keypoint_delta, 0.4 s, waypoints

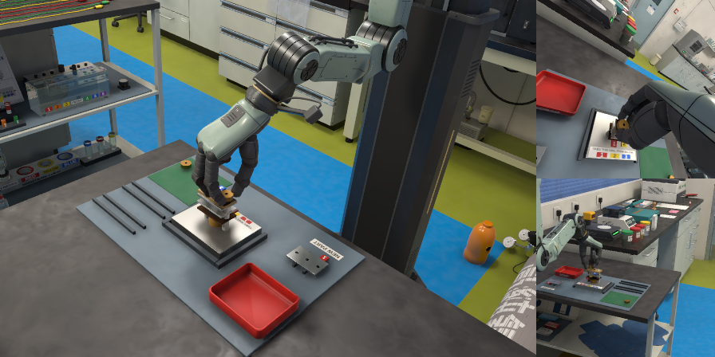R -35 526 735, 0 100 0, -89 1 -46, 15, tips 19 39 148, 31 73 150, 7 72 150, -13 50 68. Base. Camera 641, 4 56 83, 100 -8 0

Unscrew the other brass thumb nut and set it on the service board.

R501500500480500500518500498t501511497i499495498m500495498r500501499 B500500500
